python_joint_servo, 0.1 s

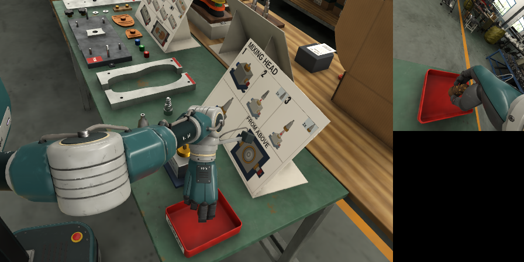R joints 113 26 -128 85 96 -98 150, 569 -203 74, 0 1 -100, -19 -98 -1, 24, tips 17 26 124, 23 65 125, 6 65 125, -10 43 56, -22 42 51. Torso joints 579. Camera 421 -574 723, 20 69 -70, 98 -21 7
arm.servo_j([1.974, 0.451, -2.235, 1.476, 1.680, -1.714, 2.615])
arm.gripper.move(0.024)
arm.move_thumb(0.017, 0.026, 0.124)
arm.move_index(0.023, 0.065, 0.125)
arm.move_middle(0.006, 0.065, 0.125)
arm.move_ring(-0.010, 0.043, 0.056)
arm.move_little(-0.022, 0.042, 0.051)
torso.move(0.579)

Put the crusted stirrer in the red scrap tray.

arm.servo_j([1.919, 0.444, -2.242, 1.468, 1.650, -1.678, 2.639])
arm.gripper.move(0.010)
arm.move_thumb(0.018, 0.047, 0.117)
arm.move_index(0.022, 0.054, 0.122)
arm.move_middle(0.006, 0.056, 0.121)
arm.move_ring(-0.010, 0.044, 0.056)
